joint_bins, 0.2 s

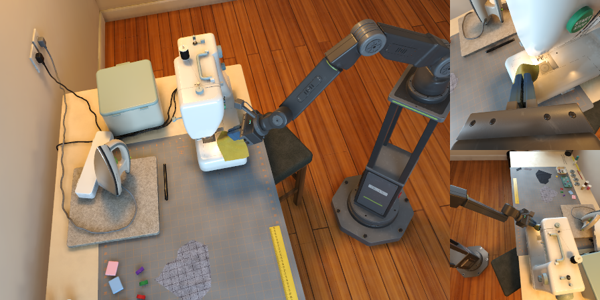R joints -51 54 88 -127 24 -36, 444 496 898, 73 38 -57, 46 -89 0, 2. Camera -83 1125 2003, 38 -42 -82, -81 -58 -8

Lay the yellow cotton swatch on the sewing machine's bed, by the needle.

142 131 128 102 126 147 0
